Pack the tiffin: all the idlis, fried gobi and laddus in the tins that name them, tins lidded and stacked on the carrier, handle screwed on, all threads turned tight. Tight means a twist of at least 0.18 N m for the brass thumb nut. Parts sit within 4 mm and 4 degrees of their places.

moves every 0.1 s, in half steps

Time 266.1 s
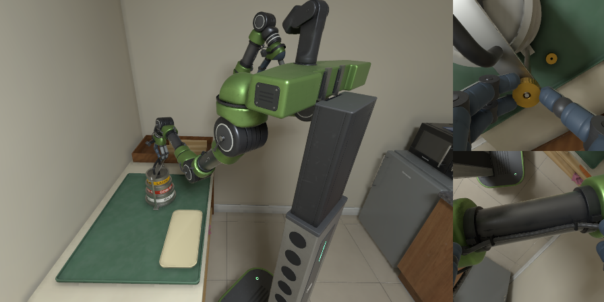C528 R555542502501600499429501570126t500425646i512574647m488574647e522567532 L413659526499600500425500566018t500518645i512483647m488483646e477626447

hold
hold
L501496496502496498500t500493497i500505498m500503499
L501498496500490498500t500498499i500502499m500501499
L501498496500480498500t500501500i500499500m500499500
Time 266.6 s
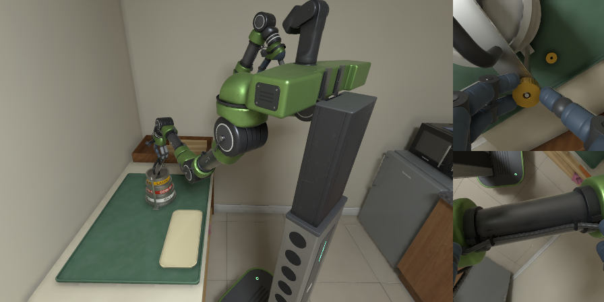C528 R555542502501600499429501570126t500425646i512574647m488574647e522567532 L413659526500600500425500566019t500519645i512483647m488482646e477627447

L501496496500464500500t500502500i500498500m500498500
L501498496500430500500t500502500i500497500m500497500
L501498496500396500500m500498500
L502498498500370500500m500499500
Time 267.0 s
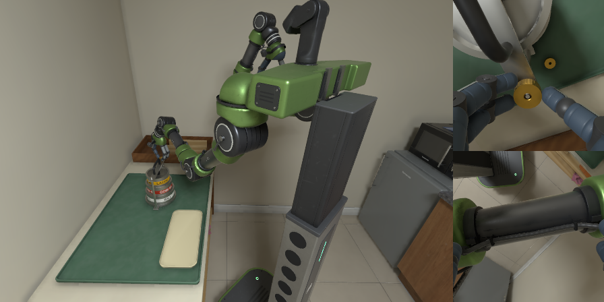C528 R555542502501600500429501570126t500425646i512574647m488574647e522567532 L413659525500600500409501542024t500521646i512481647m488480646e477625449

L502498498500358500500m500501500
L500496498500352502500
L500496498501352504500
L500496498499356504500i500499500
